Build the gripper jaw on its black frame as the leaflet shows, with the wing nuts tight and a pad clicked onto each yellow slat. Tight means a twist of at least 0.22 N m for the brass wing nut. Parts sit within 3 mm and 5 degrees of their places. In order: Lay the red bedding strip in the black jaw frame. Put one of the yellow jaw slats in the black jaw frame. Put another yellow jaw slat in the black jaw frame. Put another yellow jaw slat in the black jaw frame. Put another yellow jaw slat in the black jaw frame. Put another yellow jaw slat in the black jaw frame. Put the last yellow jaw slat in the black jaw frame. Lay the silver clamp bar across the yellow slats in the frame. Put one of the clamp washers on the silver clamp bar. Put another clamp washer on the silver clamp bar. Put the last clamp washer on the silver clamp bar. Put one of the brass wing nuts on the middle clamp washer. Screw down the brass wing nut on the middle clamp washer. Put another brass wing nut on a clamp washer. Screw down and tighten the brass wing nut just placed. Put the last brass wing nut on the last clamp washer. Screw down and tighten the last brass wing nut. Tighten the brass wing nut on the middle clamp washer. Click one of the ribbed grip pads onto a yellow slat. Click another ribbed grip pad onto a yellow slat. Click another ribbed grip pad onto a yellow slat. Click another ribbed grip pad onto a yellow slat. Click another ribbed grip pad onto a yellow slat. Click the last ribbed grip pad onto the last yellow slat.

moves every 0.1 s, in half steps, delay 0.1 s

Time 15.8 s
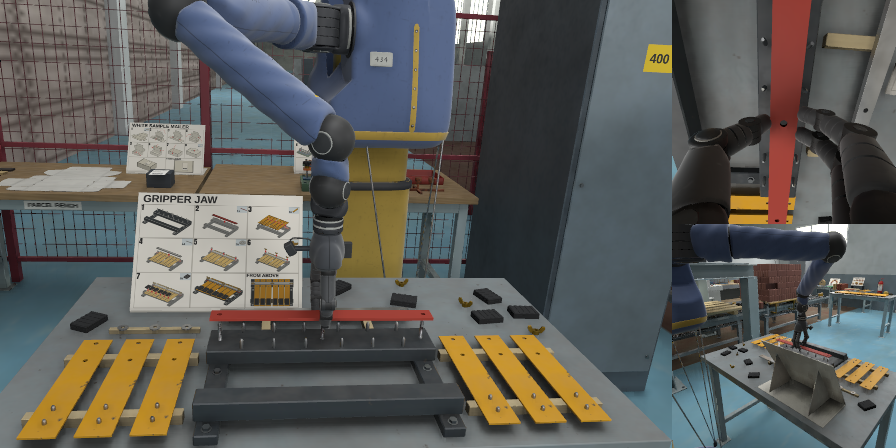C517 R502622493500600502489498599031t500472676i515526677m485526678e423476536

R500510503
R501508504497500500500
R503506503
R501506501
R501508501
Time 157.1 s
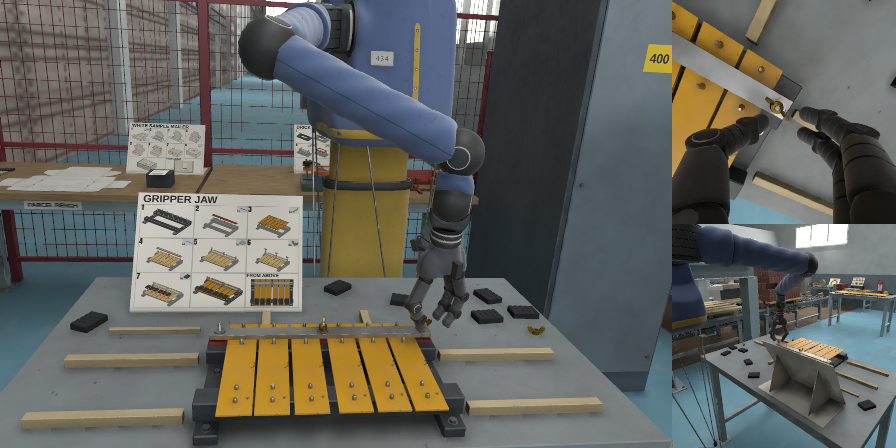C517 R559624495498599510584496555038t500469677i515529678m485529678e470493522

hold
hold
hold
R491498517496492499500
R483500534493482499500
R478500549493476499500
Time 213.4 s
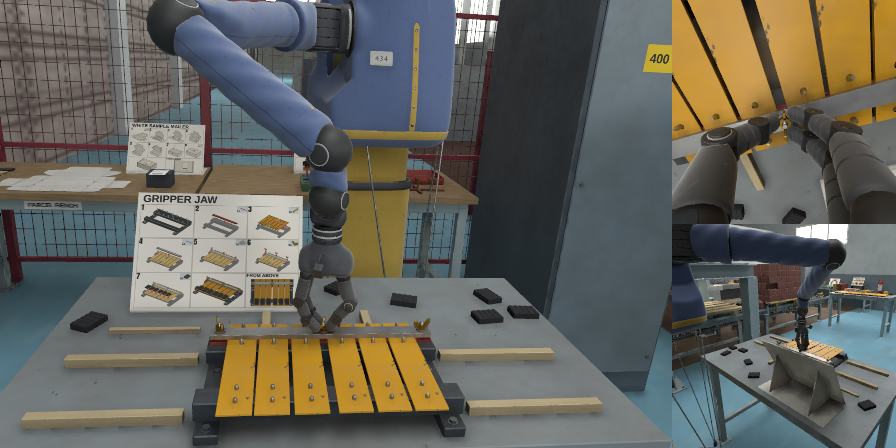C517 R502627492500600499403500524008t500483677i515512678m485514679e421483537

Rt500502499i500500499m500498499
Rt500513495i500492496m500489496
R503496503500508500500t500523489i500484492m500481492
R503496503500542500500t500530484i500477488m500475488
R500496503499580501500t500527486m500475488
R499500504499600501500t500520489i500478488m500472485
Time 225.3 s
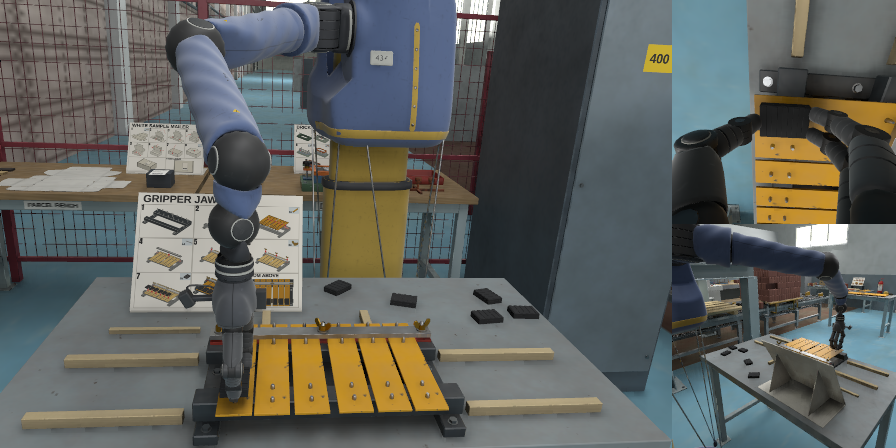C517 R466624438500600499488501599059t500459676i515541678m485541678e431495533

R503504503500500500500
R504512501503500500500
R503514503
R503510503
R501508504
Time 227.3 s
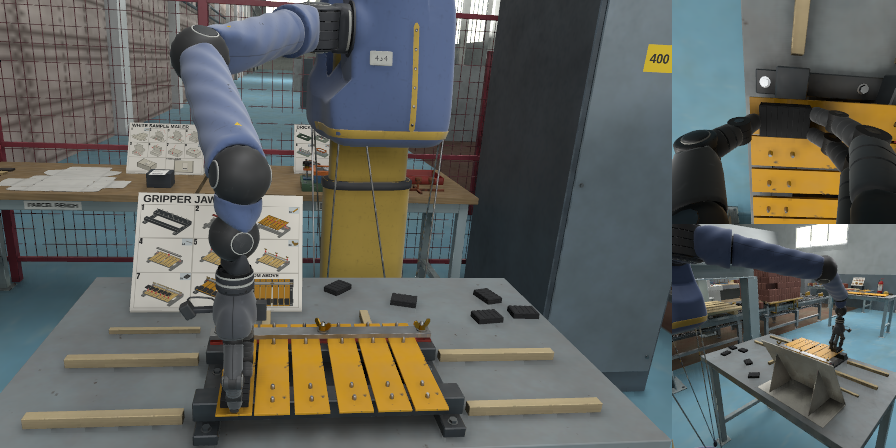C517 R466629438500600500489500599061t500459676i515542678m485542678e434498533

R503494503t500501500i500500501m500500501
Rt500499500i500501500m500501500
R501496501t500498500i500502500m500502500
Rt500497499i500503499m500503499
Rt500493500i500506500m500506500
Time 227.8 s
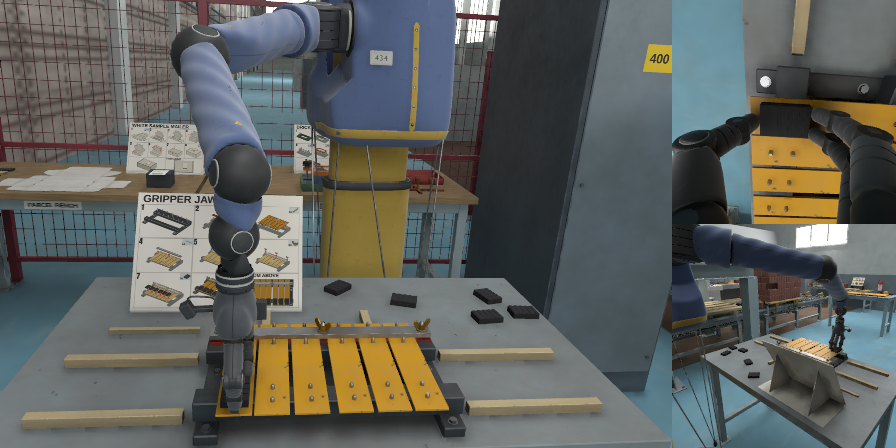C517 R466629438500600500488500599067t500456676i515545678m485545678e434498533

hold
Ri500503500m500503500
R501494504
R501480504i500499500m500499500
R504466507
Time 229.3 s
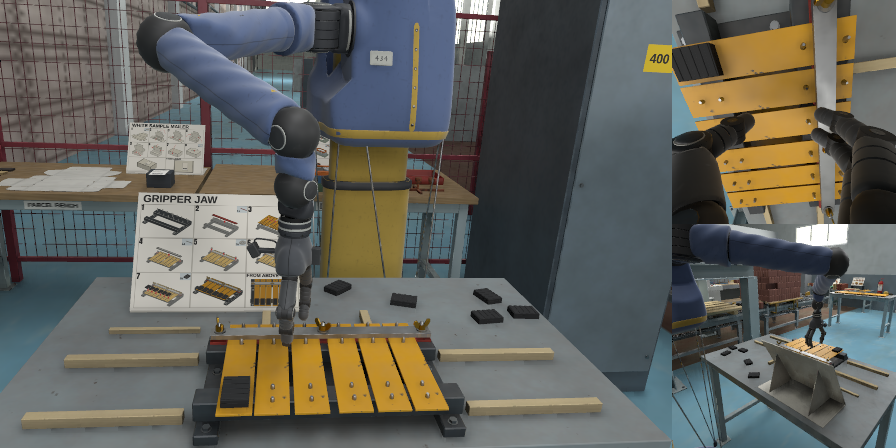C517 R488617475499600499511502599077t500449676i515549678m485549678e414492542

R546500609501516499500
R543502609501516499500
R539504608503514500500
R537504609503516500500
R533506611503516500500e490516510
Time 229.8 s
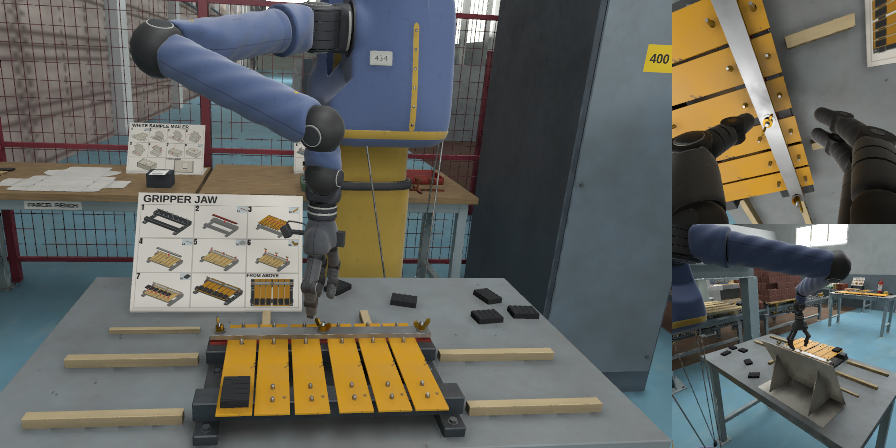C517 R499618503499600498525502597077t500449676i515549678m485549678e408495546

R529506612503516500500e490516510
R526508612501516499500e496502504
R525510610501516499500e503492497
R522512613503514500500e506502497
R520514615503516500500e504520501
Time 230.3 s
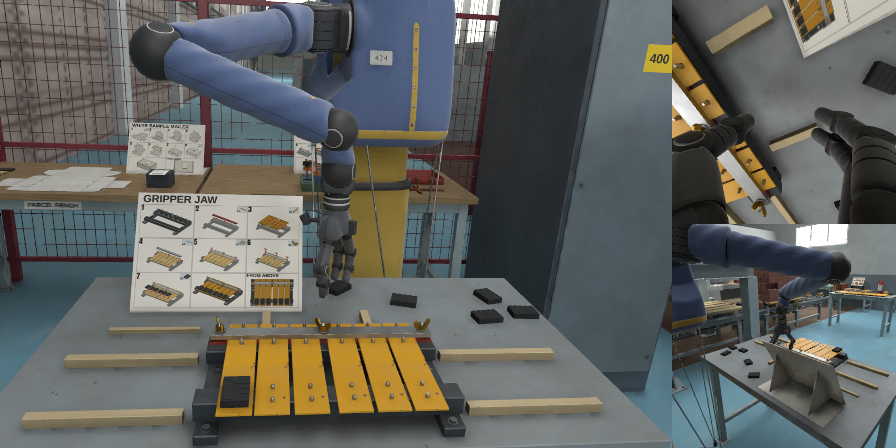C517 R507621533500600499540501592077t500449676i515549678m485549678e408497547

R515516612500516500500e503530506
R512518612500516500500e503534506
R511522613503516500500
R509526612503514500500
R505534608500514500500
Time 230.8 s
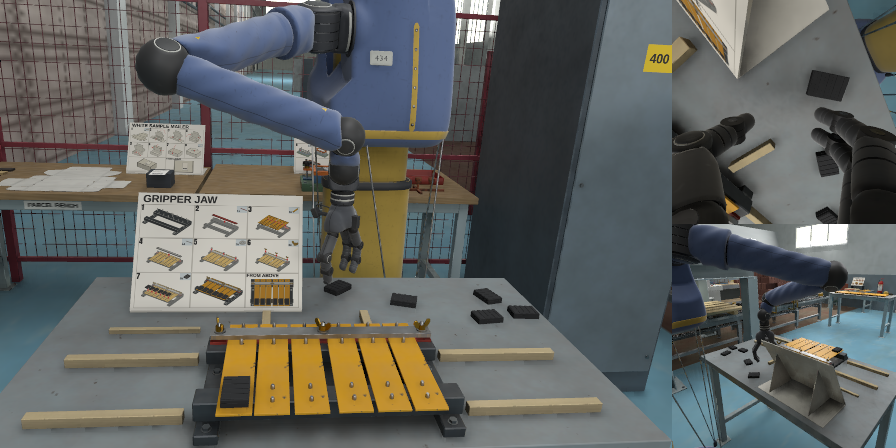C517 R510627563500600499553501585077t500449676i515549678m485549678e410505547

R502540599500516500500e510550510
R501544575500514500500
R503540545500508500500
R500526523
hold
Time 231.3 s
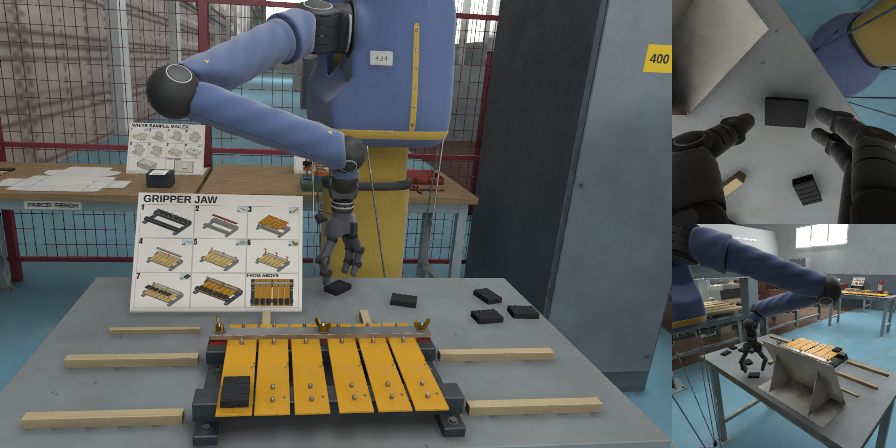C517 R510638582499600499562501578077t500449676i515549678m485549678e415518548

hold
hold
R504506501
R503518500
R501524501
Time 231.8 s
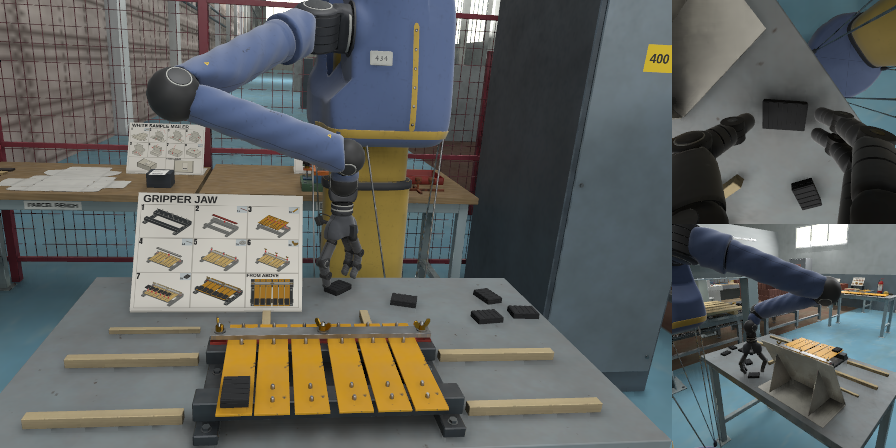C517 R510639582500600499562501578077t500449676i515549678m485549678e414519549

R501524501t500504501i500496500m500496500
R501516501t500505501i500495500m500495500
R501506501t500505500i500495500m500495500
Rt500505500i500495500m500495500
Rt500505500i500495500m500495500
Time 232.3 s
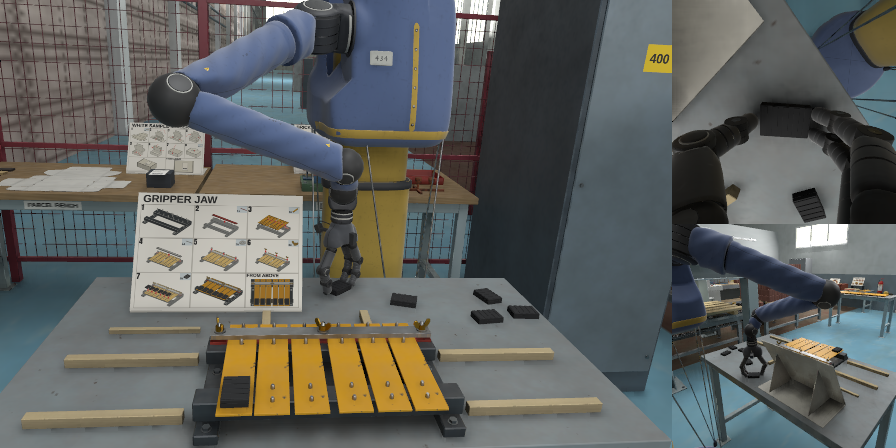C517 R510644582500600499562501578067t500455677i515545678m485545678e414522551

Rt500505500i500495500m500495500
Rt500506499i500495499m500495499
Rt500518495i500486497m500486497
Rt500530491i500477495m500477495
Rt500533490i500475494m500475494
Rt500533490i500473494m500473494
R503494503
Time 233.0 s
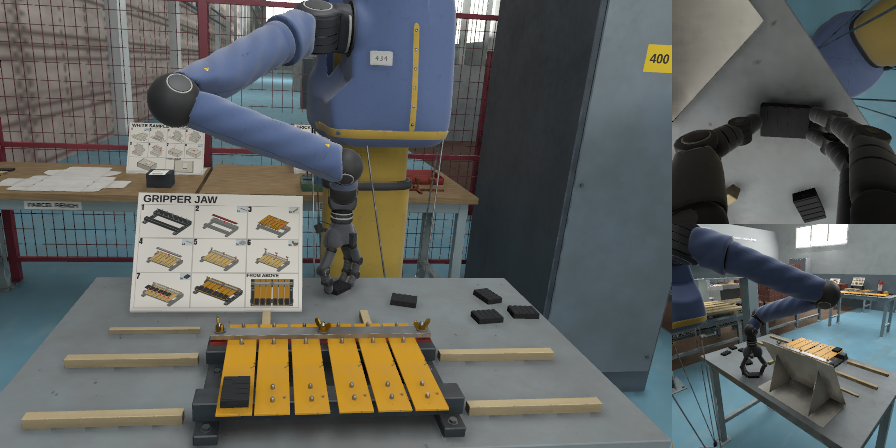C517 R510644582500600499562501578059t500460676i515542678m485541678e414522551

R501484501
R501470496
R504454479500494500500
R509444458500490500500e490450487
R509446432500488500500e487442487
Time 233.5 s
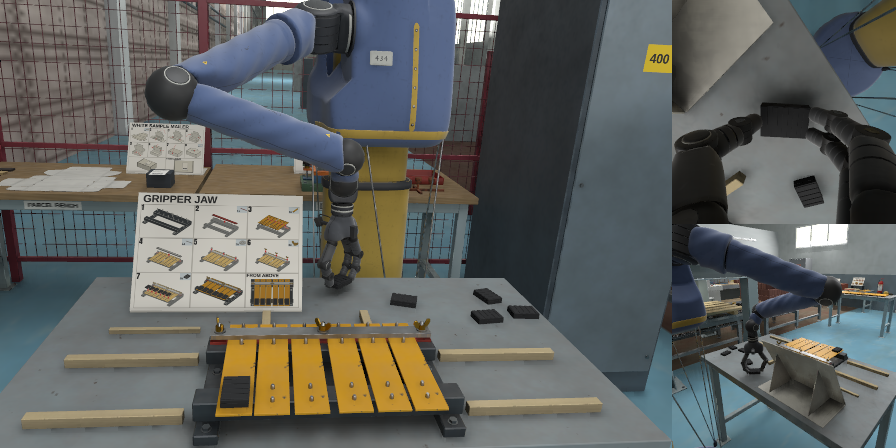C517 R511637578500600499560501580059t500460676i515541678m485541678e413519549

R509452412501486501500e489444489
R509456401501484501500e490448490
R508460400500484500500e490452493
R505466397500484500500
R502468394499484501500
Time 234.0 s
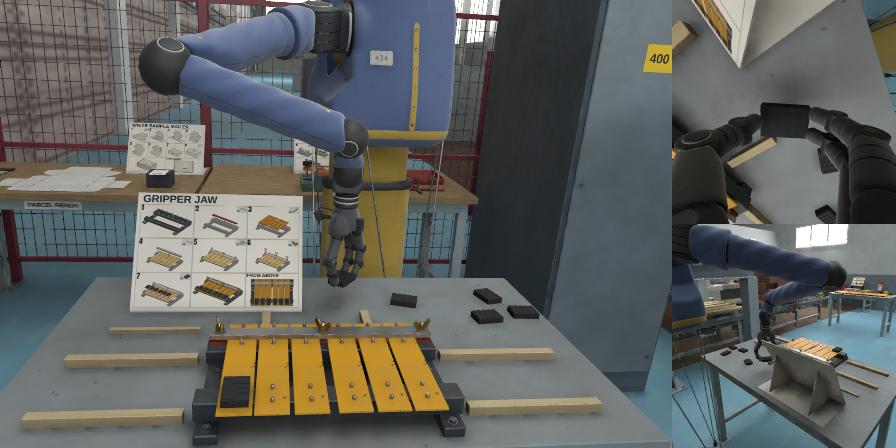C517 R512626553500600500548500588059t500460676i515541678m485541678e412505546

R499472397499486501500
R498474395497486500500e499472496
R492478395497484500500e500470494
R489478395497484500500e503474494
R488480397500486500500e504476493
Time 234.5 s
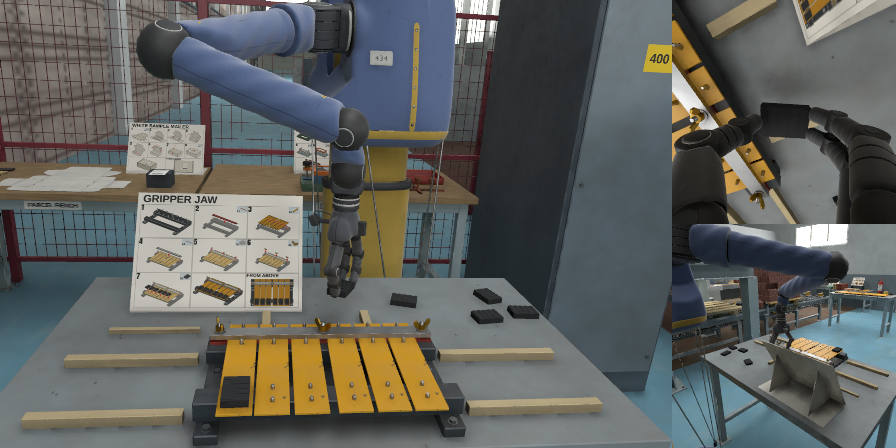C517 R511619524500600499535501594059t500460676i515541678m485541678e413496544

R485480397500486500500
R482482394497484500500
R478484395497484500500
R475486398499484501500
R471488397499484501500e524488485
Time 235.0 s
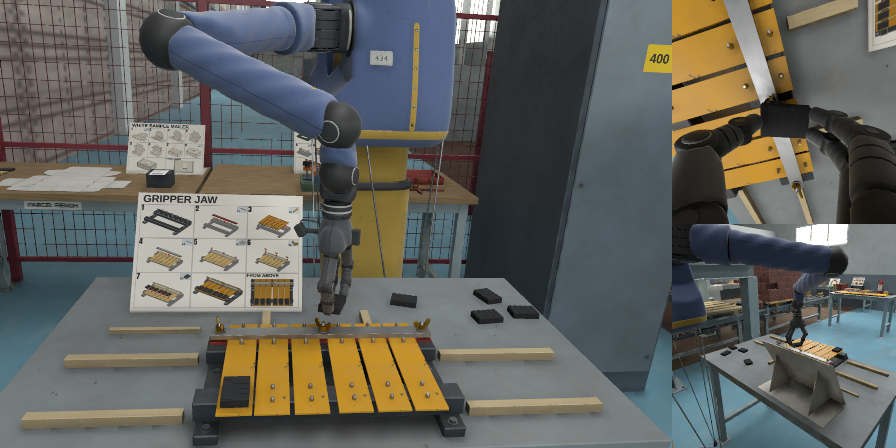C517 R505615496500600500521500598059t500460676i515541678m485541678e415491541

R470492398497486500500e524486485
R468494399497486500500
R464494401496484501500
R461496401496484501500
R458502401497486500500
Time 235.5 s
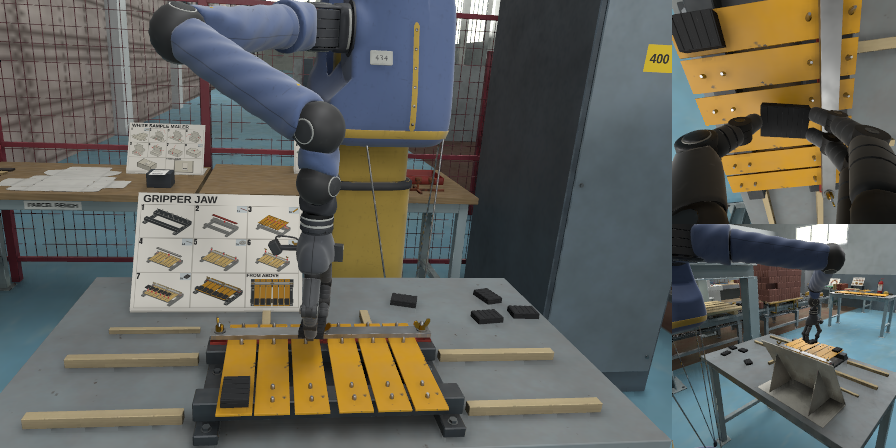C517 R496614467500600500506500600059t500460676i515541678m485541678e422487537

R457508405499486501500
R455518409499484501500
R458526418496486501500
R468534442496488501500
R480534466496492501500
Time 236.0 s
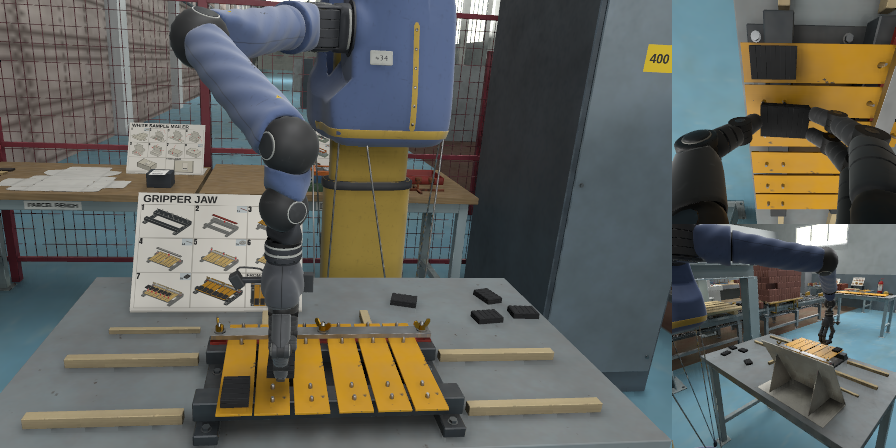C517 R484620442500600500493500600059t500460676i515541678m485541678e434489531

R492520486496496501500
hold
R501498504499500501500
hold
hold
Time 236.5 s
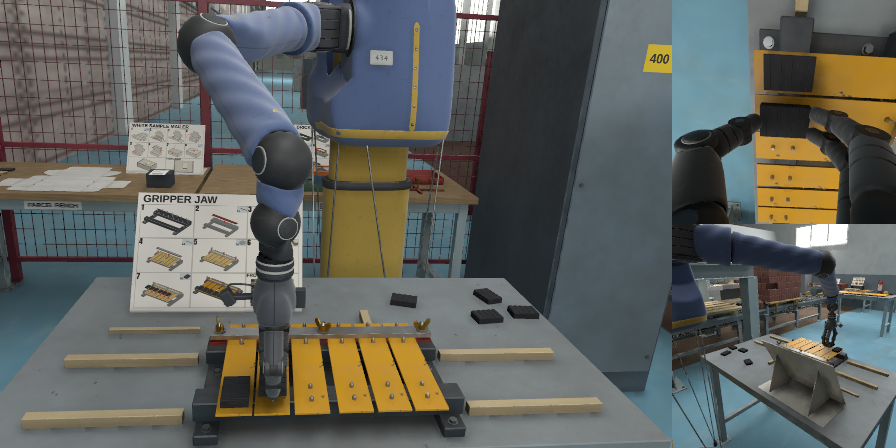C517 R482624439500600499489501599060t500459676i515542678m485542678e438492530

hold
R501496504
R501500504
R501506504501498499500
R501512504503498500500
R500512503
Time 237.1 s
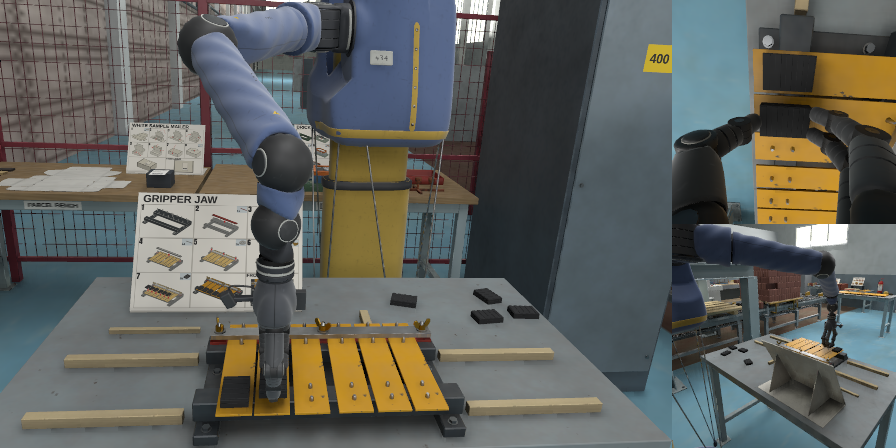C517 R482625439500600499489501599061t500459676i515542678m485542678e439493530

R503510503
R500508503
R501510504
R501512504
R503516503
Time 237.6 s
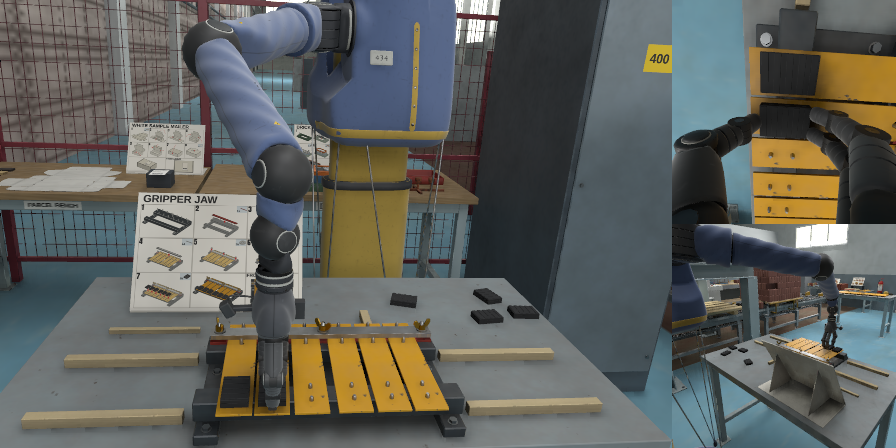C517 R481629439499600500489500599061t500459676i515543678m485542678e441496530

R503522503e524518493
R501524504e521516493
R501522504
R501518504
R501508504
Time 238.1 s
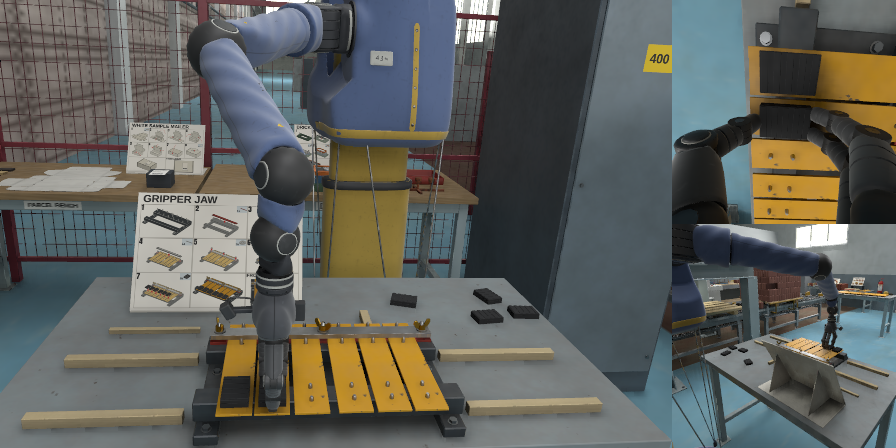C517 R482629439499600500489500599061t500459676i515543678m485543678e443496529

R501498504
R501490504
R501488504
R503488503
hold
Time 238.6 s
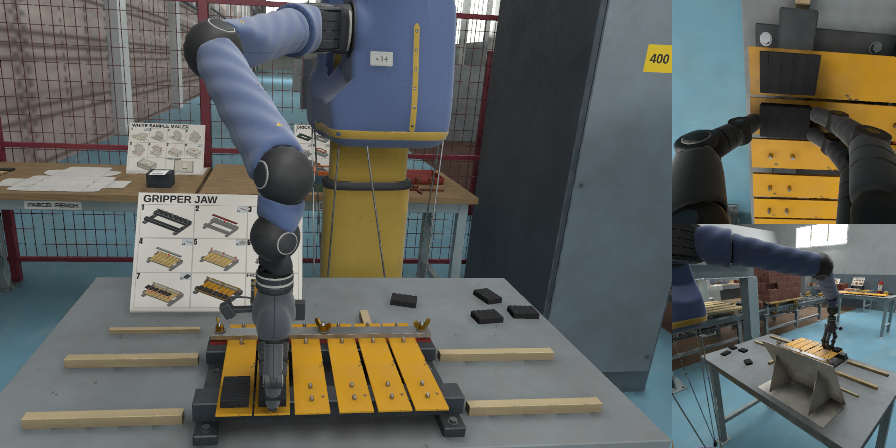C517 R482629439499600501489499599061t500459676i515543678m485543678e441495529

R503488503
hold
R503490503t500517496i500486497m500486497
R503494503t500501500i500499500m500499500
R503496503t500499500i500501500m500501500
Rt500498500i500502500m500502500
Rt500497500i500503500m500503500
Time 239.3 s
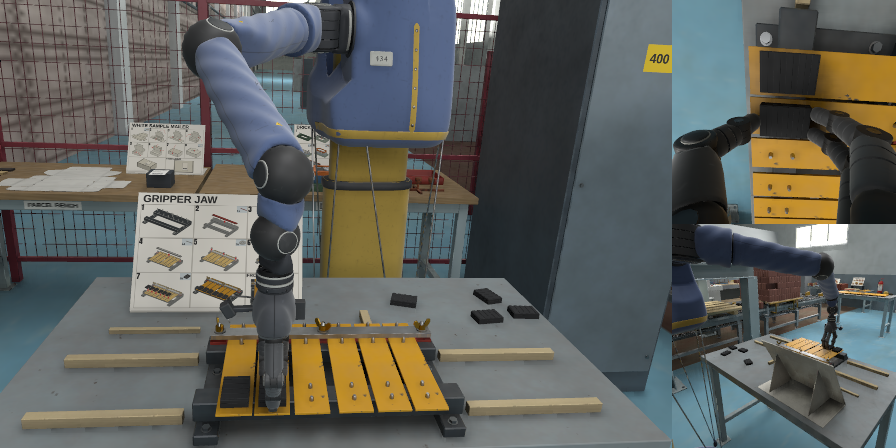C517 R482629439499600500489500599065t500457677i515544678m485544678e441495529

Rt500493500i500506500m500506500
Rt500493500
Rt500495500i500503500m500503500
hold
R501488504i500499500
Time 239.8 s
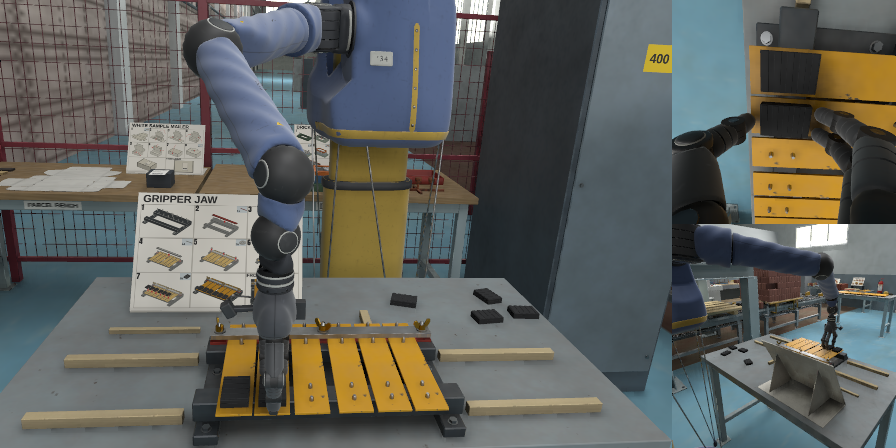C517 R482629439499600500489500599078t500450676i515550678m485550678e441495529

R501474504
R506462511500496500500
R515460530500492500500
R528464554500486500500
R542470577500478500500
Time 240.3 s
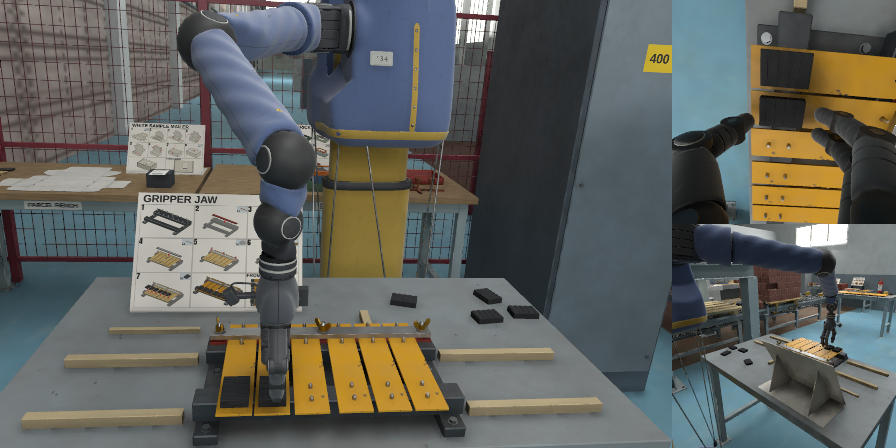C517 R483623442499600500486500599078t500449677i515549678m485550678e437490530

R552478592501476499500
R556484597501476499500
R556488597501474499500
R557492595503474500500e489494506
R556494597503474500500e494494503
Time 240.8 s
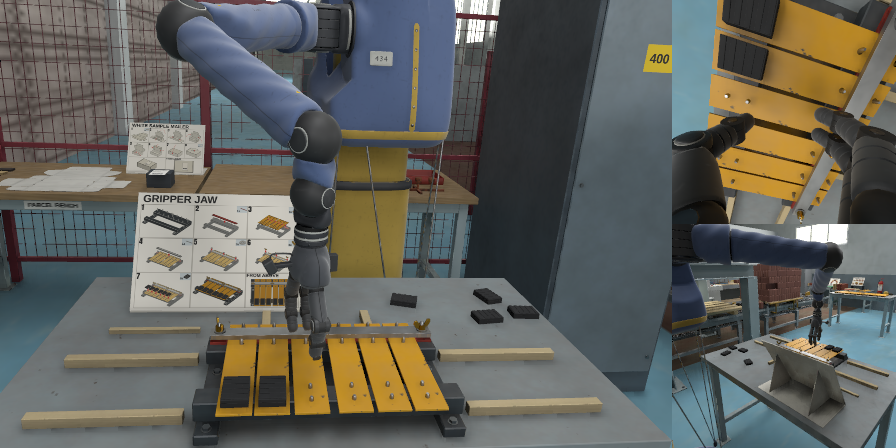C517 R496618465500600499465501594078t500449677i515549678m485550678e426486535

R557496598503474500500e500496500
R556498597501476499500
R557502598501476499500
R555502598501474499500
R555504598503474500500
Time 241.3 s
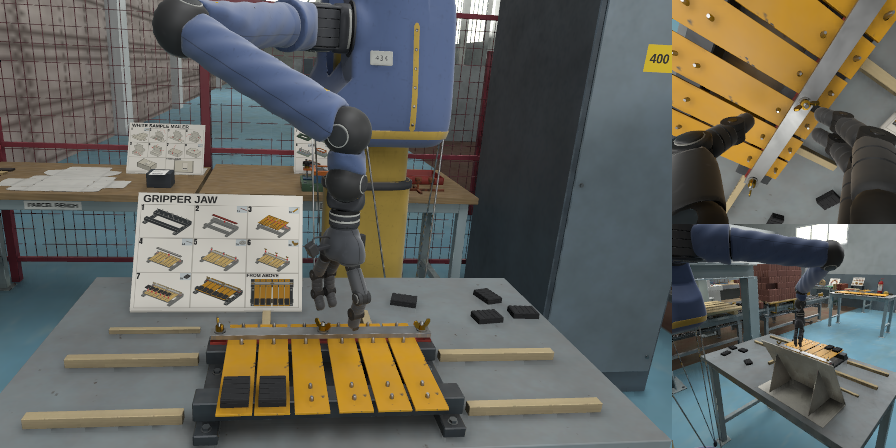C517 R511617490500600499444501583078t500449677i515549678m485550678e425484535

R556504597501476501500
R556506597500476500500e526508489
R556508597501474499500e530506487
R556508597501474499500e533514487
R555510598503474500500
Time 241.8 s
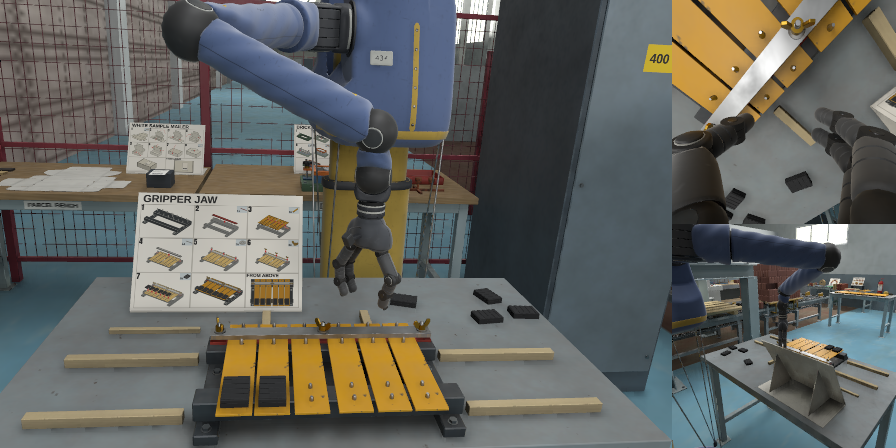C517 R526620515500600499426501567078t500449677i515549678m485550678e431486532

R553512597501474501500
R555514595500476500500
R556518597500476500500
R555520595500474500500e562526483
R555524595500474500500
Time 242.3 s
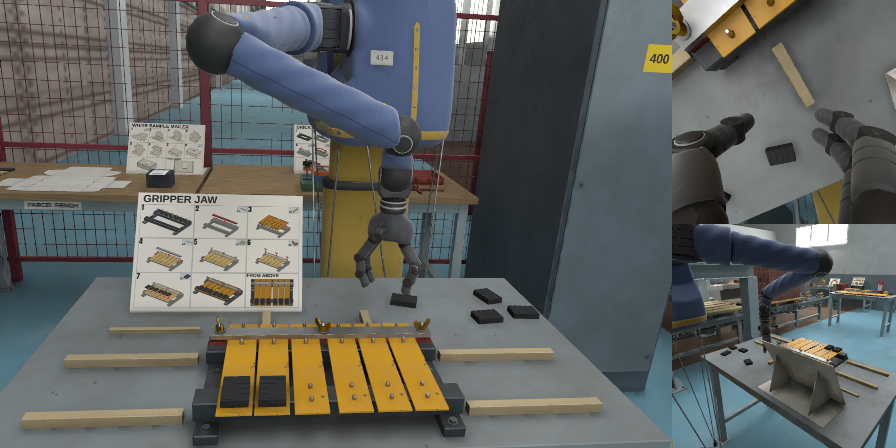C517 R540624541500600499412501548078t500449677i515549678m485550678e445493528

R552530592501476499500
R549538587501476499500
R541542570500478500500
R528544548500482500500
R515534527500490500500
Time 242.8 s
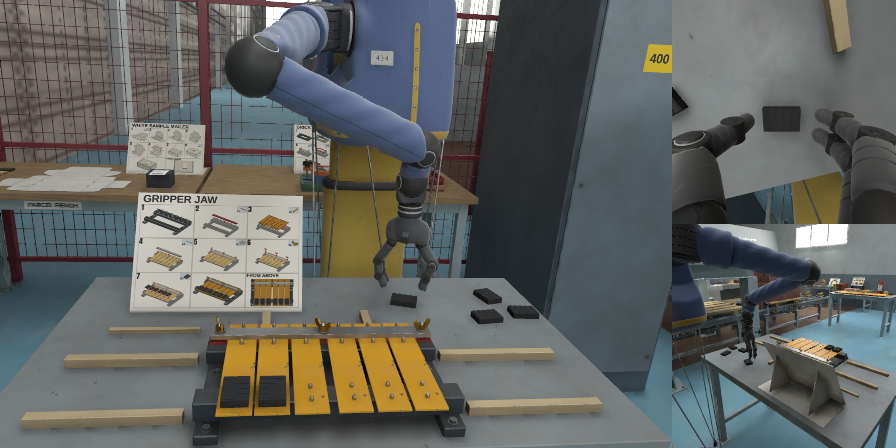C517 R554634563500600499404501527078t500449677i515549678m485550678e464503525

R506516511500496500500
hold
hold
hold
R501506501
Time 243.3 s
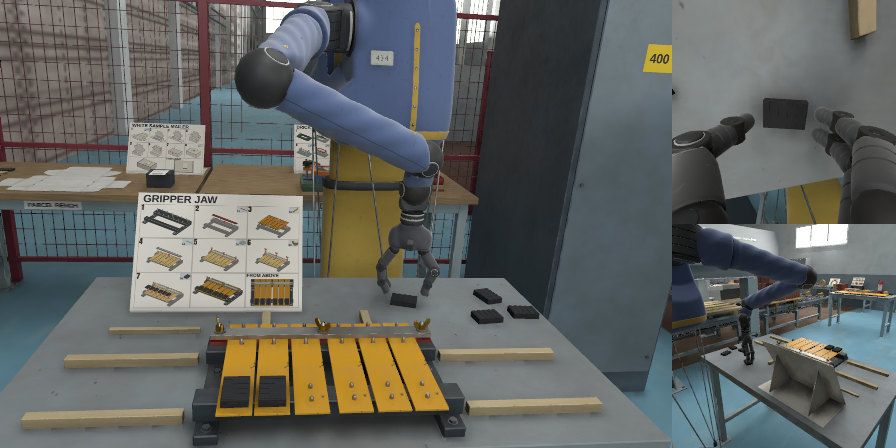C517 R555638566500600499402500522078t500449677i515549678m485550678e467508526

R501516501
R500524503
R501524501t500504500i500496500m500496500
R501516501t500505500i500495500m500495500
R501506501t500505500i500495500
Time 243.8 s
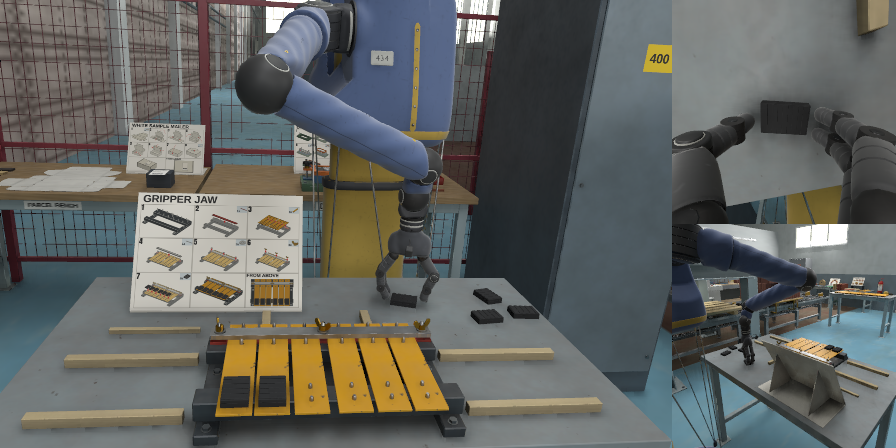C517 R555643566500600499402500522077t500450677i515549678m485549678e467511526

Rt500505500i500495500m500495500
Rt500505500i500495500m500495500
Rt500505500i500500499m500495500
Rt500501500i500499500m500499500
Rt500512498i500490498m500491498
Rt500524494i500480496m500481496
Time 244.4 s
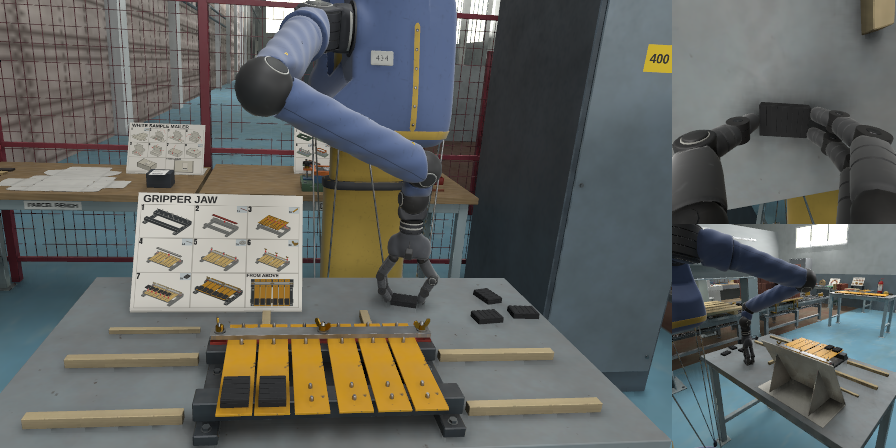C517 R555644566500600499402500522065t500456677i515544678m485543679e467512527

Rt500533490i500474494m500474494
hold
R503496503t500533490i500473494m500474494
R501484501500502500500
R500468497500504500500e492474494
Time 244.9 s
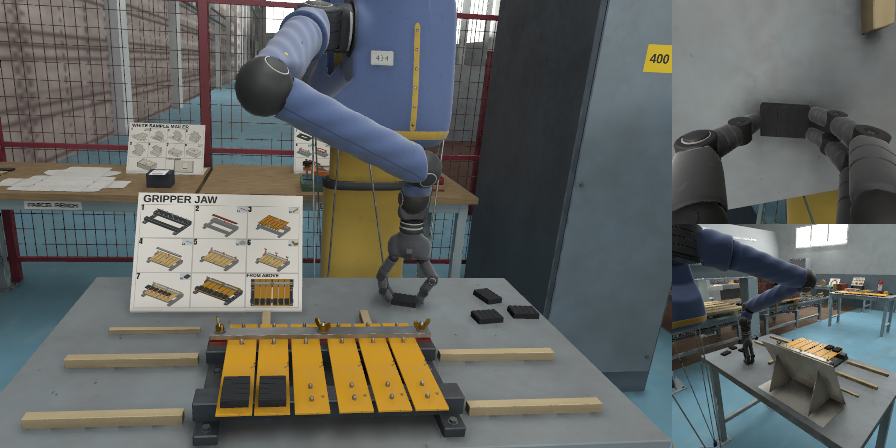C517 R555644566500600499402500522059t500459676i515541678m485541678e467512527

R492454480500510500500
R485446462500516500500
R474448439500520500500
R462452419500524500500
R458460409500528500500
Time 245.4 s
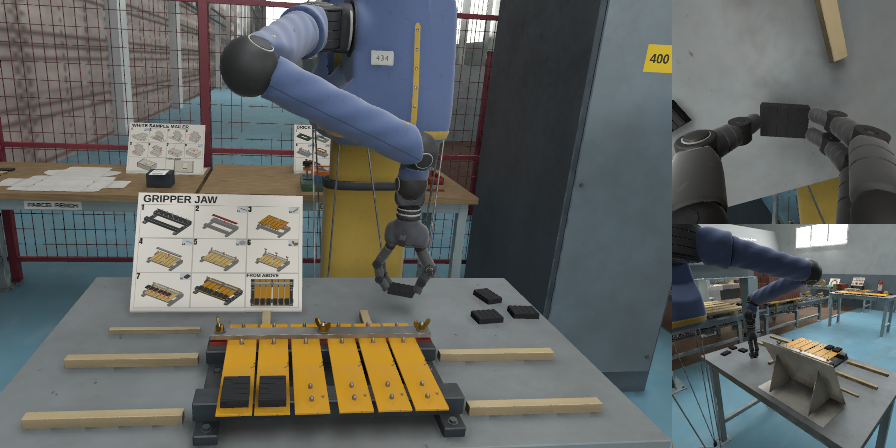C517 R550632556501600499406501535059t500459676i515541678m485541678e459502526

R460464405500528500500e436456509
R458470406501526501500
R458472404499526501500
R458476406499526501500
R458478404499526501500
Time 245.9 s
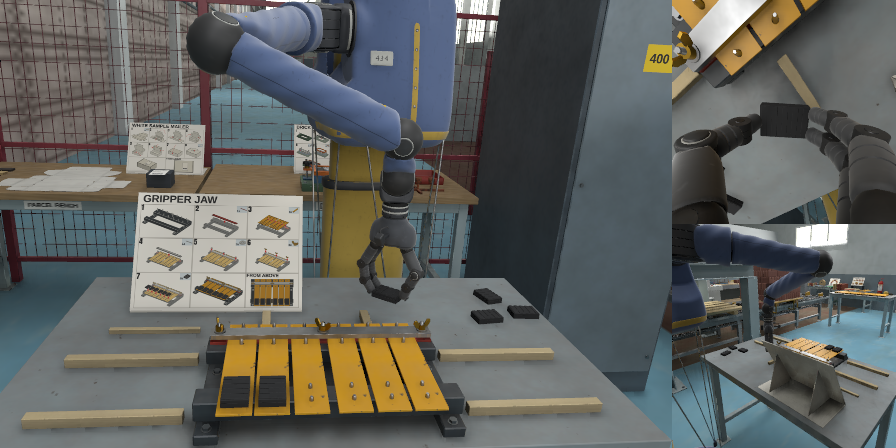C517 R538624530500600499418501557059t500459676i515541678m485541678e443492528

R458480404499526501500
R458484404497526500500e466484511
R458484404499528499500e473488510
R457486402500528500500e482492507
R458486404499526501500e491494503
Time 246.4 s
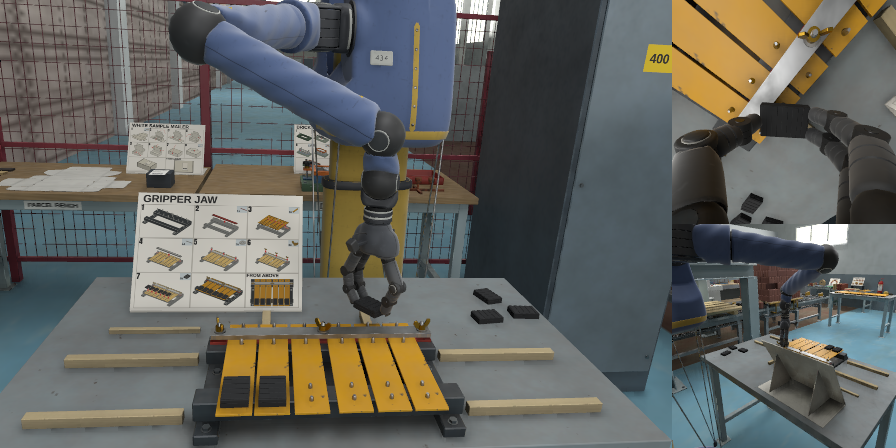C517 R526620503501600500435501576059t500459676i515540678m485541678e434487531

R458488404499526501500e496496501
R458490404497526500500e500502500
R457492405497526500500e506502497
R455494404497526500500
R458494404497526500500
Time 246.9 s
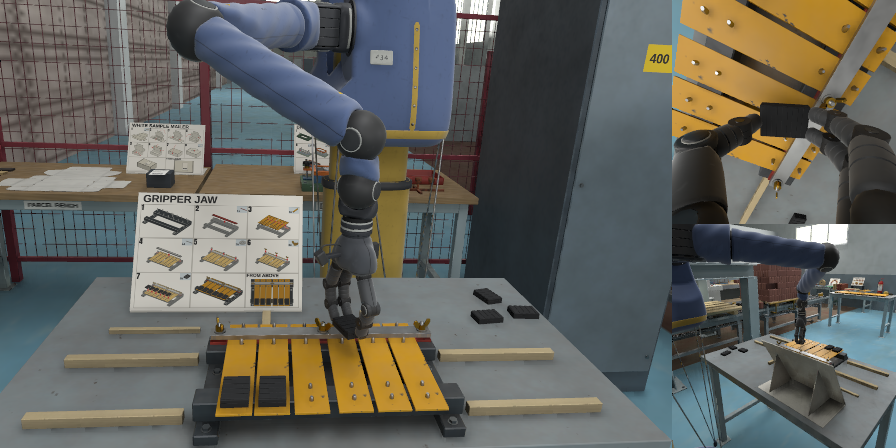C517 R514618476500600500456500590059t500459676i515540678m485541678e433486532

R458498404499528501500
R458502404499528501500
R458508406499526501500
R461514412497524500500
R471522433496520501500
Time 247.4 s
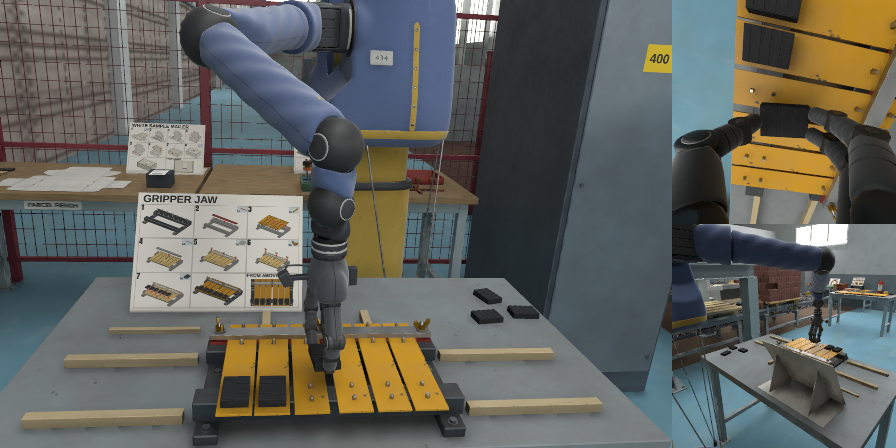C517 R502619450500600500479500598059t500459676i515540678m485541678e440489529

R480524457496516501500
R493514482
R500502497499502501500
R503496503
hold
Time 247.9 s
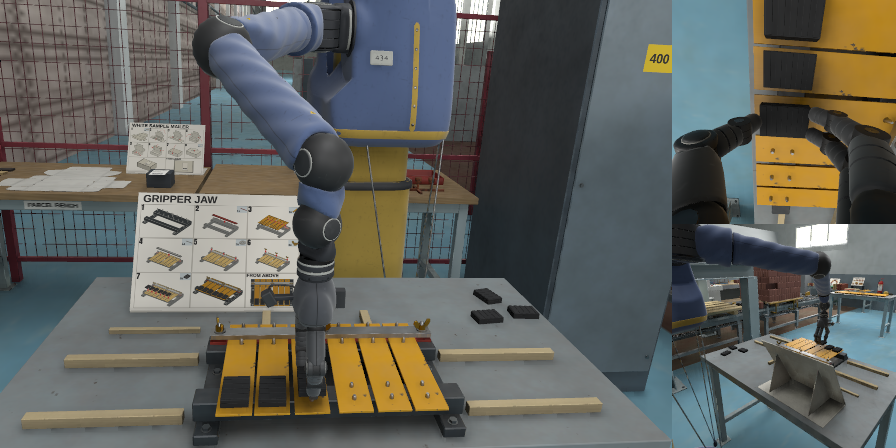C517 R498624441500600499489501599060t500459676i515541678m485541678e446493528

R501498504
R501506504497500500500
R501514504
R501516504
R503514503
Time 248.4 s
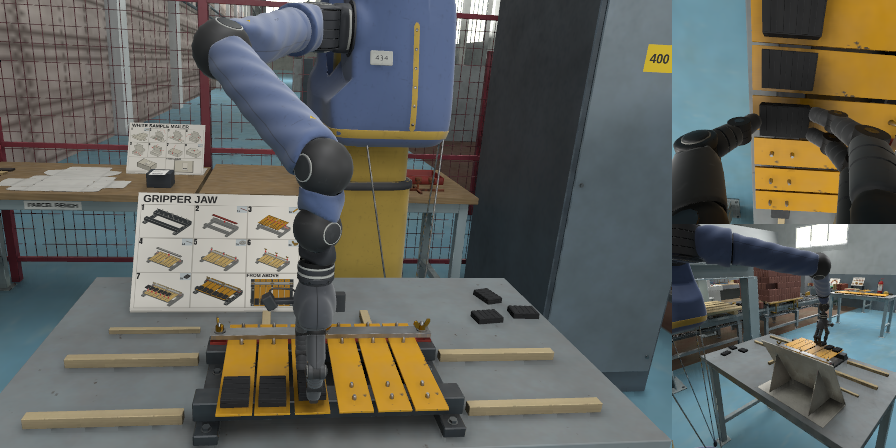C517 R498626441500600498489502599061t500458676i515542678m485542678e446494528

R503514503
R501514504
R501518504
R501524504
R500524503
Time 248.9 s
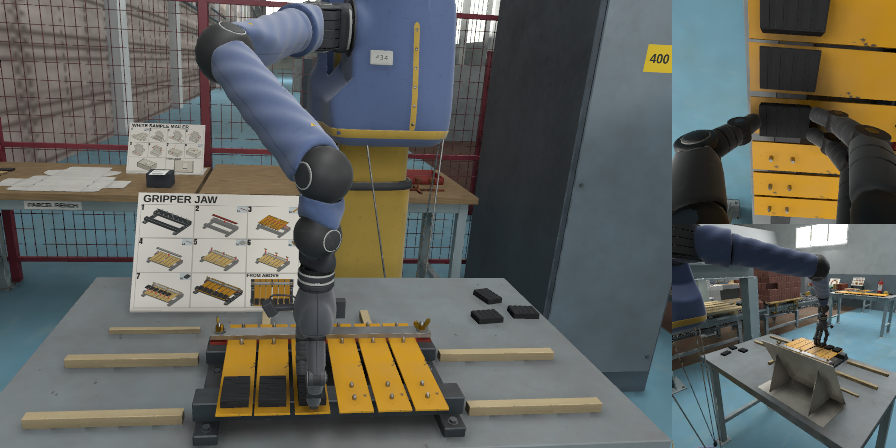C517 R498629441500600498489502599061t500458676i515542678m485542678e447496528

hold
R501514504
R501504504
R501496504
R501488504
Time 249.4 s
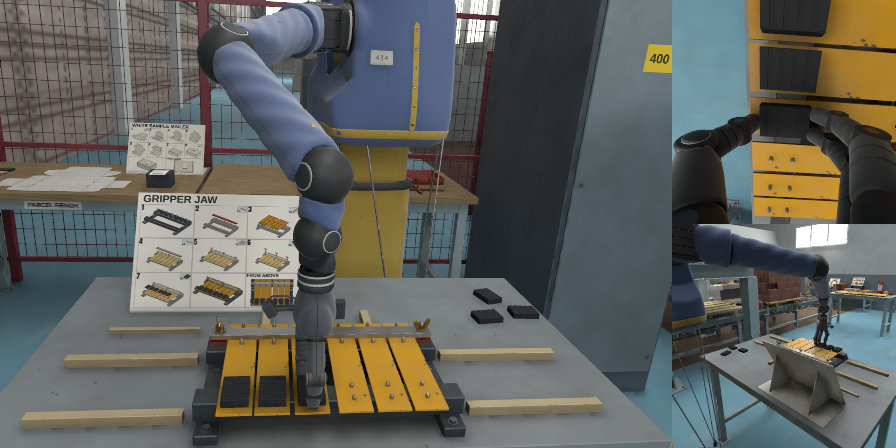C517 R498629441500600499489501599061t500459676i515542678m485542678e448497528

R501488504
hold
hold
R503492503t500517497i500486498m500486498
R503496503t500501500i500500501m500500501
Rt500499500i500501500m500501500
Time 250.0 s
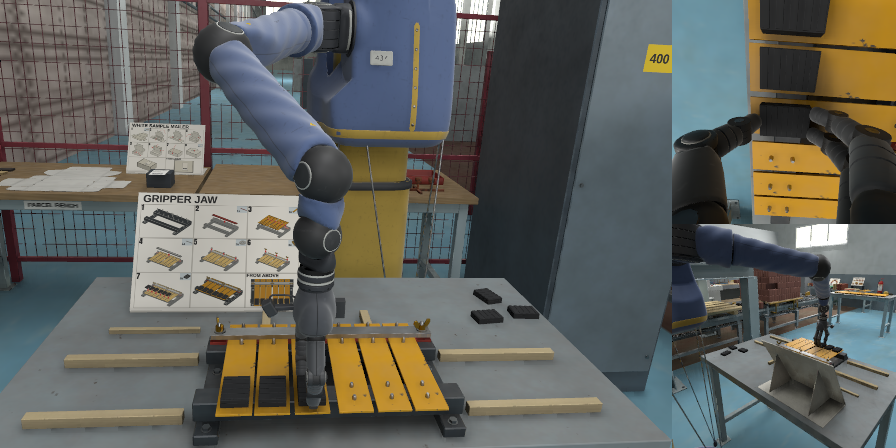C517 R498628441500600498489502599062t500458676i515542678m485543678e447496528

Rt500498500i500502500m500502500
Rt500497499i500503499m500503499
Rt500493500i500506500m500506500
Rt500493500i500505500m500505500
Ri500503500m500503500
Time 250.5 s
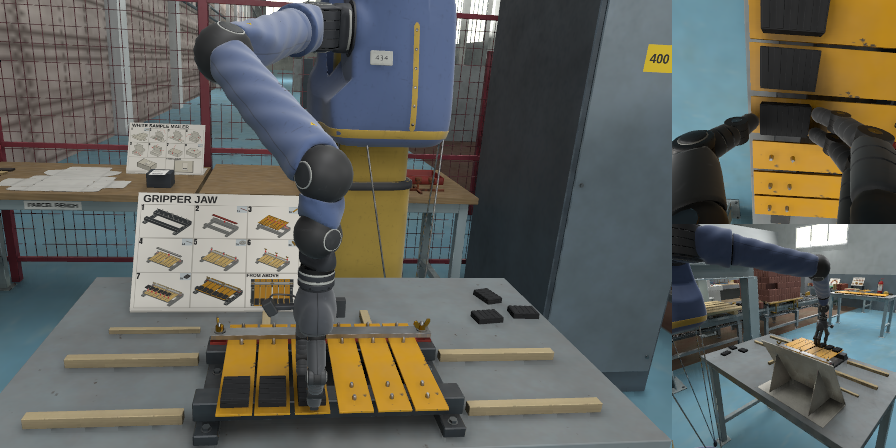C517 R498628441500600498489502599071t500453676i515547678m485547678e447496528

Rt500498500
R501482504e509494494
R506468506500502500500e504486496
R523458514500508500500e504486496
R542462526500516500500e510488496
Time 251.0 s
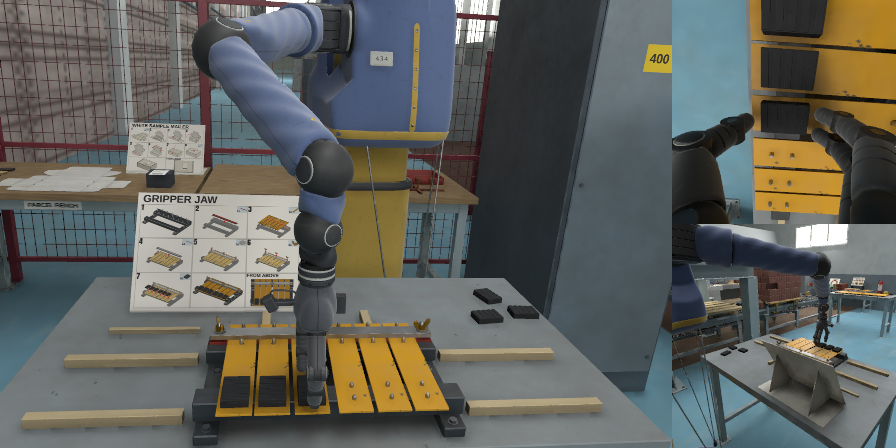C517 R498625441500600498489502599078t500449676i515550678m485550678e446494528

R570472540500522500500e517500494
R590478551500526500500
R596488560501528501500
R597490561501530501500
R596496566503530500500
